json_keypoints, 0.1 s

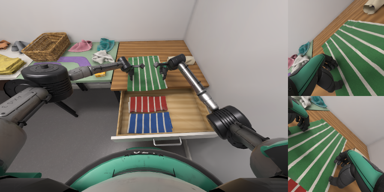R 624 -136 858, 0 0 -100, 99 15 0, 46, tips 15 16 124, 21 77 126, 4 77 125, -13 78 122, -28 80 109. L 661 94 815, 1 0 -100, -100 2 -1, 46, tips 15 -16 124, 22 -77 125, 4 -77 125, -12 -77 122, -28 -79 109. Base. Head 0 52. Camera 103 0 1349, 57 0 -82, 0 -100 0
{"right": {"points": [623.9, -136.4, 978.2, 591.7, -140.9, 858.1, 656.9, -130.8, 858.4], "thumb": [15.3, 16.0, 124.2], "index": [20.9, 76.9, 125.6], "middle": [4.2, 77.2, 125.4], "ring": [-12.7, 77.9, 121.7], "little": [-27.7, 79.9, 109.0]}, "left": {"points": [659.7, 94.0, 935.0, 627.4, 94.8, 814.7, 693.6, 93.5, 815.2], "thumb": [15.0, -16.3, 124.0], "index": [21.6, -77.4, 125.2], "middle": [4.3, -77.5, 125.2], "ring": [-12.3, -77.5, 121.6], "little": [-27.6, -79.4, 109.2]}, "base": [0.0, 0.0, 0.000], "head": [-0.001, 0.899]}

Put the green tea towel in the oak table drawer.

{"right": {"points": [656.1, -135.4, 968.8, 624.0, -140.2, 848.7, 689.1, -129.6, 848.9], "thumb": [15.2, 16.2, 124.1], "middle": [4.2, 77.3, 125.4], "ring": [-12.7, 77.4, 121.4], "little": [-27.4, 79.8, 108.7]}, "left": {"points": [659.8, 94.4, 932.8, 626.6, 94.9, 812.8, 693.1, 93.7, 812.8], "thumb": [14.9, -16.1, 124.0], "index": [21.6, -77.5, 125.2], "middle": [4.7, -77.5, 125.5], "ring": [-12.3, -77.5, 121.5], "little": [-27.5, -79.6, 109.2]}, "base": [-0.2, 0.0, 0.000]}
